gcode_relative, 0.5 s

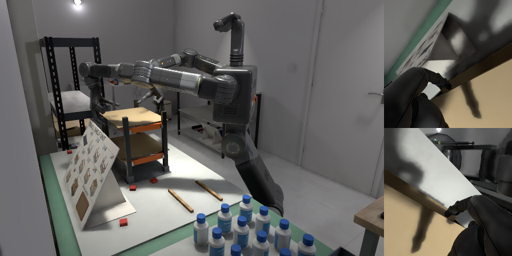R 420 94 291, 22 70 -68, -67 -40 -63, 96, tips 15 -12 123, 23 92 127, 7 106 125, -10 40 66, -21 39 59. L 545 249 291, -63 -37 -68, -23 -74 63, 96, tips 15 13 123, 23 -91 128, 6 -106 125, -10 -40 66, -21 -39 60. Base. Camera -205 1264 598, 30 -90 -30, -95 -32 0

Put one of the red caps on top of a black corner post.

T1 G91 G1 X-0.7 Y-0.6 Z-0.1
T1 M100 (index) 0.3 10.9 -2.5
T2 G91 G1 X0.1 Y0.9 Z0.0 A0.0 B0.0 C0.0 S95.9
T2 M100 (index) 1.0 -11.4 -2.7
